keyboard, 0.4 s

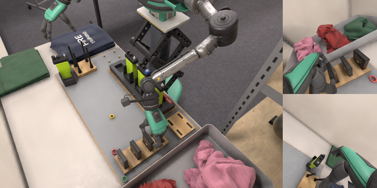R -355 501 732, 0 100 0, -82 0 -57, 96, tips 15 -12 123, 21 106 124, 4 106 125, -13 107 122, -28 104 102. L 26 694 320, -22 97 -15, -58 -1 82, 34, tips 16 -13 111, 16 -80 110, 7 -44 74, -10 -40 66, -21 -39 60. Base. Camera 786, 0 79 62, 100 0 0

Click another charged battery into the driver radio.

L> f1 s1 x18 thumb 2 -21 -2 index 3 19 -5 middle 0 0 -3 ring 0 0 -3 little 0 0 -3
